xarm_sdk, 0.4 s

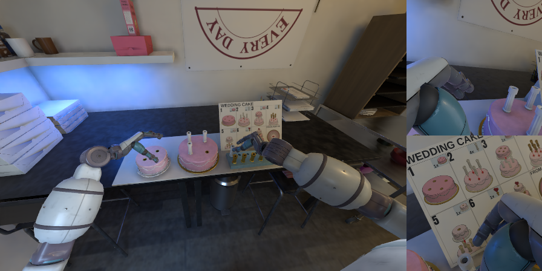R 661 -385 975, 55 47 -69, 65 -76 -1, 27, tips 22 25 153, 22 91 155, 9 54 93. L 753 33 1005, -2 -78 -63, -93 25 -28, 119, tips 21 14 152, 30 -130 154, 6 -130 154. Base. Head -18 37. Camera 188 -28 1475, 75 -25 -61, -32 -95 0
right.set_servo_cartesian([660.9, -384.6, 974.8, -179.2, -46.5, 39.7])
right.set_gripper_position(192)
right.move_thumb(21.5, 25.2, 153.1)
right.move_index(22.0, 90.8, 155.0)
right.move_middle(8.6, 54.3, 93.0)
left.set_servo_cartesian([752.9, 33.0, 1005.5, -155.8, -46.5, -123.3])
left.set_gripper_position(850)
left.move_thumb(21.4, 13.5, 151.9)
left.move_index(29.9, -129.6, 153.6)
left.move_middle(5.8, -130.1, 154.5)
base.move(0.0, 0.0, 0.0)
head.move(-18.4, 37.4)

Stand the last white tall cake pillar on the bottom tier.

right.set_servo_cartesian([677.0, -371.6, 959.5, -179.2, -46.6, 39.6])
right.set_gripper_position(196)
right.move_thumb(21.6, 25.1, 153.2)
right.move_index(21.9, 90.9, 155.0)
right.move_middle(8.6, 54.3, 93.1)
left.set_servo_cartesian([753.4, 33.5, 1005.7, -155.7, -46.6, -123.3])
left.move_thumb(21.3, 13.5, 151.9)
left.move_index(29.9, -129.5, 153.6)
base.move(0.2, -0.1, 0.0)
head.move(-18.3, 37.4)
